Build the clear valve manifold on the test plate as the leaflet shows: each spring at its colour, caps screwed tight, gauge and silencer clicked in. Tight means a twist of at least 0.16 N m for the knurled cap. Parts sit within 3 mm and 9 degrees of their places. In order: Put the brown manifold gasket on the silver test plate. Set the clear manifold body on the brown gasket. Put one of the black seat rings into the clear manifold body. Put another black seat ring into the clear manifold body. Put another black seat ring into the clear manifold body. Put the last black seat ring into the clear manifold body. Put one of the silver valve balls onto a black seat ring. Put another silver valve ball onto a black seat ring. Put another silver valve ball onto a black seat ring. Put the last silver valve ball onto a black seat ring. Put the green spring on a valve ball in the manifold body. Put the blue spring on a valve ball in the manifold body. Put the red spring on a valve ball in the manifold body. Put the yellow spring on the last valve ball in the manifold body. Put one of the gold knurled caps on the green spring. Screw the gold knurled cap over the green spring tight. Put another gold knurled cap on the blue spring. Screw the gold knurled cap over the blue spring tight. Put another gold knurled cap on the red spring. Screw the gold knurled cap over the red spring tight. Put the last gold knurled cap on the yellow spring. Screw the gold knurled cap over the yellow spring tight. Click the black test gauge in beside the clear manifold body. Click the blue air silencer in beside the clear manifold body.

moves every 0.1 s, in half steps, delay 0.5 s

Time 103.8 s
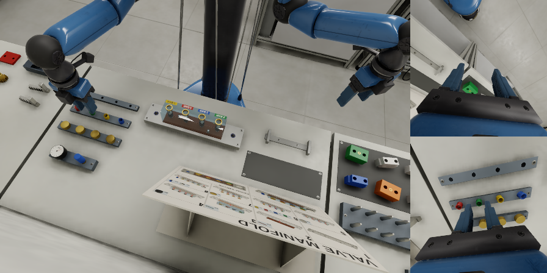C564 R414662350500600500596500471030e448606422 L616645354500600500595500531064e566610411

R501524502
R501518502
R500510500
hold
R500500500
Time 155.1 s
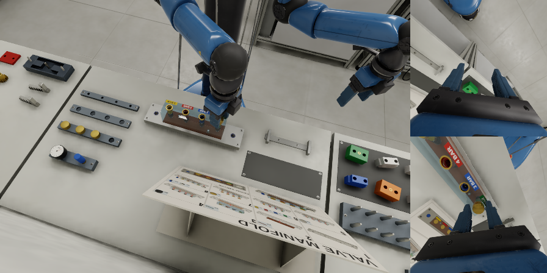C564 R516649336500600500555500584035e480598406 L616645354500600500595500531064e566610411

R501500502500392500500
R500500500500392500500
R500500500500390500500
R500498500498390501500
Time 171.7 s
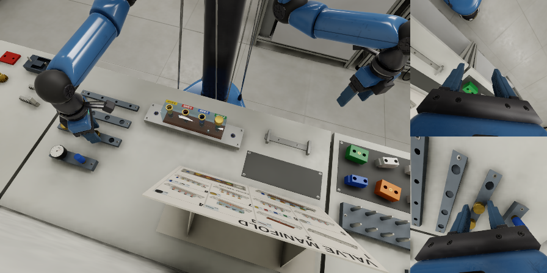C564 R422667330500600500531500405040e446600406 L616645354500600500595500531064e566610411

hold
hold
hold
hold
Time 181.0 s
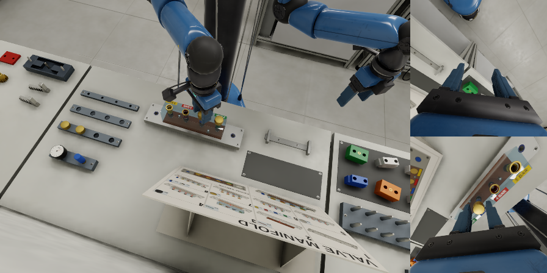C564 R504649339500600500436500577035e474602412 L616645354500600500595500531064e566610411

hold
hold
R498500501500500500466
hold
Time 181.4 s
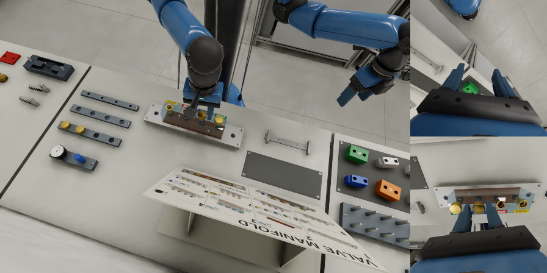C564 R504649339500600500400500504035e474603412 L616645354500600500595500531064e566610411

hold
hold
hold
hold
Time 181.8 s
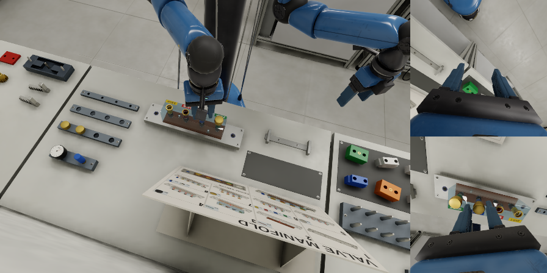C564 R504649339500600500401500487035e474602412 L616645354500600500595500531064e566610411

hold
hold
R500498500500546500500
R500498500500592500500
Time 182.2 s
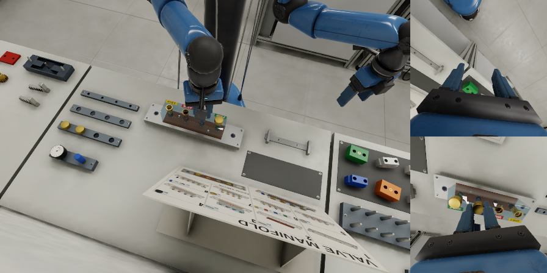C564 R504649339500600500401500486025e473603412 L616645354500600500595500531064e566610411

R500500500500608500500
R500500500500610500500
R500500500500610500500
R500500500500610500500
R500500500500608500500
R500500500500608500500
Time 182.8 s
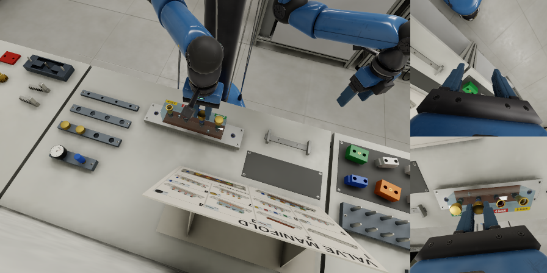C564 R504649339500600500405500530025e474603412 L616645354500600500595500531064e566610411

R500500500500610500500
R500500500500610500500
R500500500500610500500
R500500500500610500500
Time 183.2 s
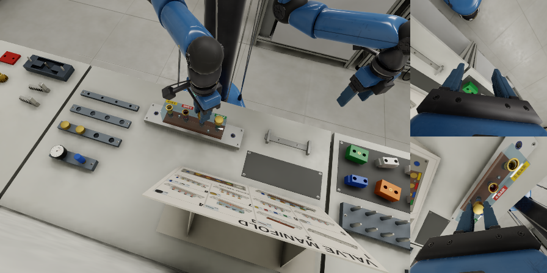C564 R504649339500600500459500591025e474602412 L616645354500600500595500531064e566610411

R500500500500608500500
R501500502500608500500
R501500502500610500500
R501500502500610500500
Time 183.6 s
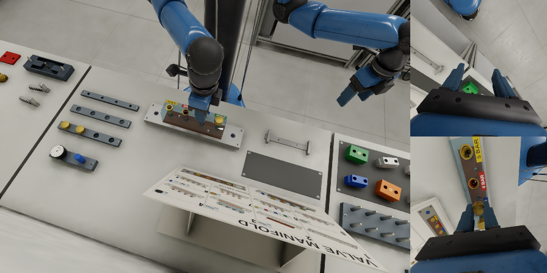C564 R504649339500600500540500592025e474602412 L616645354500600500595500531064e566610411

R501500502500608500500
R501500502500608500500
R501500502500610500500
R501500502500610500500
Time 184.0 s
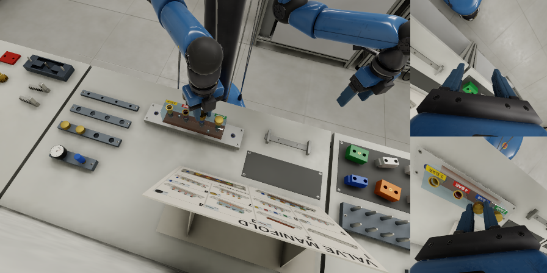C564 R504649339500600500595500532025e474602412 L616645354500600500595500531064e566610411

R501500502500608500500
R501500502500610500500
R501500502500610500500
R500500500500610500500
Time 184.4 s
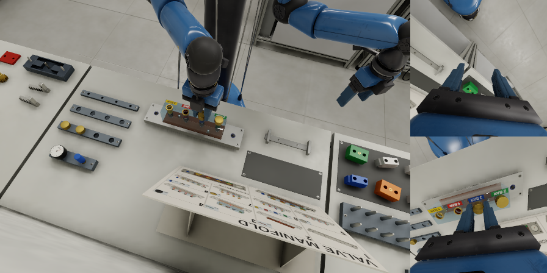C564 R504649339500600500588500452025e473602412 L616645353500600500595500531064e566610411

R500500500500608500500
R500500500500608500500
R500500500500610500500
R500500500500602500510
